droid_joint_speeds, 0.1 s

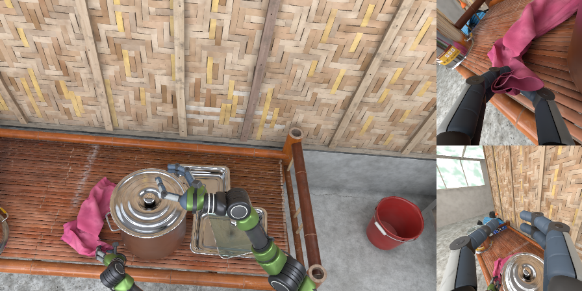R joints -59 109 36 41 -60 66, 450 495 773, 59 81 4, 81 -59 0, 35, tips 0 -27 146, 12 26 147, -12 26 146. L joints 65 33 95 38 -100 38, 459 805 93, 55 68 -48, 43 -73 -54, 0, tips 0 5 144, 12 -6 147, -12 -8 149. Torso joints 89. Camera -176 384 1783, 60 -3 -80, 4 -100 7

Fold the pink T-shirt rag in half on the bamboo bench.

[0.00, 0.00, 0.00, 0.00, 0.00, 0.00, 0.72, 0.000, 0.000, 0.000, 0.000, 0.000, 0.000, 0.000, 0.000, 0.000, -0.02, 0.00, 0.03, -0.17, -0.15, -0.25, 1.00, 0.000, 0.000, 0.000, 0.000, 0.000, 0.000, 0.000, 0.000, 0.000, 0.000]
